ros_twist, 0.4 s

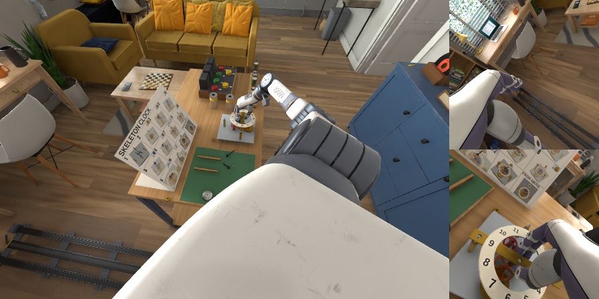R 433 -638 115, -1 4 -100, 86 51 1, 14, tips 14 31 124, 23 60 126, 6 61 125, -10 43 56, -22 41 51. L 540 151 523, 0 0 -100, -100 0 0, 96, tips 15 12 123, 21 -106 124, 4 -106 125, -13 -107 122, -28 -104 102. Base. Head -52 55. Camera 95 -57 767, 36 -45 -82, -78 -62 0

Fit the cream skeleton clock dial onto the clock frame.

right_twist: {linear: {x: -0.001, y: -0.001, z: -0.025}, angular: {x: 0.00, y: 0.00, z: 0.00}}
right_gripper: {position: 0.000}
right_thumb: {thumb_x: 0.000, thumb_y: 0.000, thumb_z: 0.000}
right_index: {index_x: 0.000, index_y: 0.000, index_z: 0.000}
right_middle: {middle_x: 0.000, middle_y: 0.000, middle_z: 0.000}
right_ring: {ring_x: 0.000, ring_y: 0.000, ring_z: 0.000}
right_little: {little_x: 0.000, little_y: 0.000, little_z: 0.000}
left_twist: {linear: {x: 0.000, y: 0.000, z: 0.000}, angular: {x: 0.00, y: 0.00, z: 0.00}}
left_gripper: {position: 0.096}
left_thumb: {thumb_x: 0.000, thumb_y: 0.000, thumb_z: 0.000}
left_index: {index_x: 0.000, index_y: 0.000, index_z: 0.000}
left_middle: {middle_x: 0.000, middle_y: 0.000, middle_z: 0.000}
left_ring: {ring_x: 0.000, ring_y: 0.000, ring_z: 0.000}
left_little: {little_x: 0.000, little_y: 0.000, little_z: 0.000}
cmd_vel: {linear: {x: 0.000, y: 0.000}, angular: {z: 0.000}}
head: {pan: 0.00, tilt: 0.00}
